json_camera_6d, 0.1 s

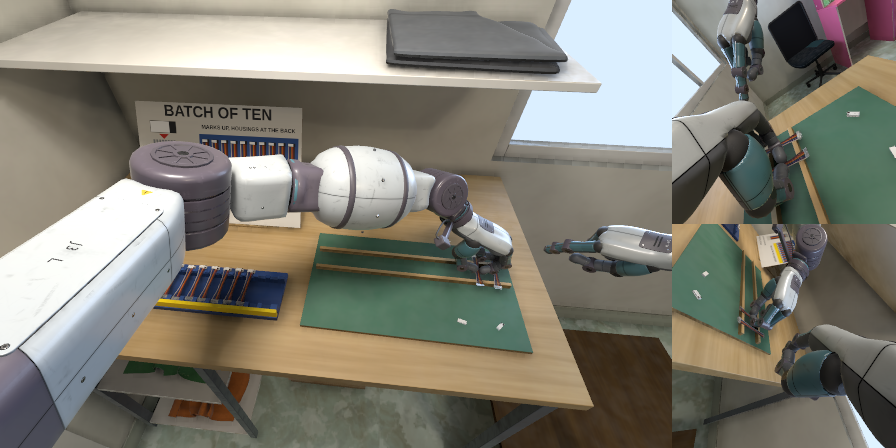R 532 81 676, 10 34 94, -80 -53 28, 0, tips 44 96 117, 40 136 150, 8 49 80. L 329 108 752, 9 70 71, -99 -1 14, 0, tips 24 -45 132, 28 -67 135, 9 -54 88. Base. Head 0 46. Camera 631, 0 -70 -72
{"right": {"position": [0.532, 0.081, 0.676], "rotation": [-0.592, 0.775, -0.221, -0.800, -0.533, 0.275], "gripper": 0.000, "thumb": [0.044, 0.096, 0.117], "index": [0.040, 0.136, 0.150], "middle": [0.008, 0.049, 0.080]}, "left": {"position": [0.329, 0.108, 0.752], "rotation": [-0.102, 0.717, -0.690, -0.991, -0.010, 0.136], "gripper": 0.000, "thumb": [0.024, -0.045, 0.132], "index": [0.028, -0.067, 0.135], "middle": [0.009, -0.054, 0.088]}, "base": [0.000, 0.000, 0.000], "head": [-0.001, 0.798]}

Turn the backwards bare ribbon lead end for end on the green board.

{"right": {"position": [0.532, 0.081, 0.676], "rotation": [-0.592, 0.775, -0.221, -0.800, -0.533, 0.275], "gripper": 0.000, "thumb": [0.045, 0.096, 0.118], "index": [0.040, 0.136, 0.150], "middle": [0.008, 0.049, 0.080]}, "left": {"position": [0.329, 0.108, 0.752], "rotation": [-0.102, 0.717, -0.690, -0.991, -0.010, 0.136], "gripper": 0.000, "thumb": [0.024, -0.046, 0.132], "index": [0.028, -0.066, 0.134], "middle": [0.009, -0.054, 0.084]}, "base": [0.000, 0.000, 0.000], "head": [-0.001, 0.798]}
